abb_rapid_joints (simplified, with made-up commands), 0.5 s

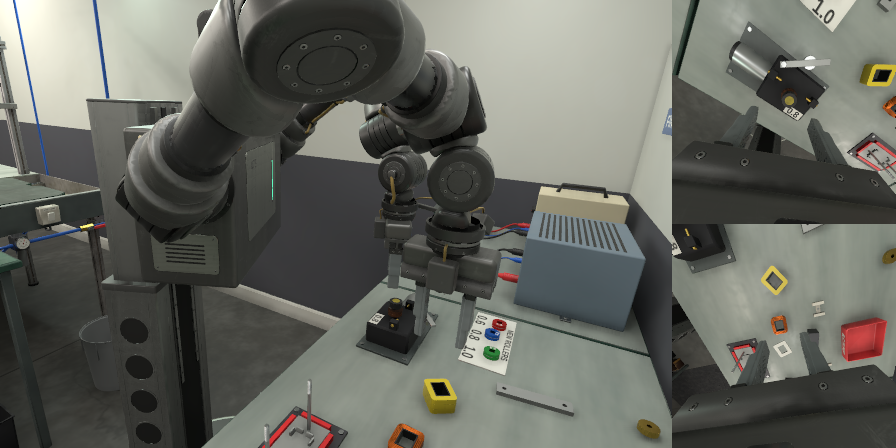R joints 134 41 -128 121 -68 24 99, 455 -309 182, 0 1 -100, 90 -43 0, 44. L joints 133 -13 -124 106 -36 30 -153, 412 -48 143, 0 1 -100, -6 -100 -1, 70. Torso joints 648. Base. Camera 340 -759 466, -6 95 -30, 100 8 4
T_ROB_R: MoveAbsJ [133.8,40.7,-128.0,120.5,-67.7,23.9,99.2], v10, fine, tool0;
T_ROB_R: g_MoveTo 44.0;
T_ROB_L: MoveAbsJ [133.0,-13.2,-124.5,106.1,-36.3,29.5,-152.9], v10, fine, tool0;
T_ROB_L: g_MoveTo 70.0;
Set_torso [647.9];
Set_base [0.0,0.0,0.0];

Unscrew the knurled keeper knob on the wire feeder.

T_ROB_L: MoveAbsJ [132.3,-14.5,-124.0,105.2,-36.2,28.9,-152.2], v30, fine, tool0;
Set_base [0.1,0.0,0.0];
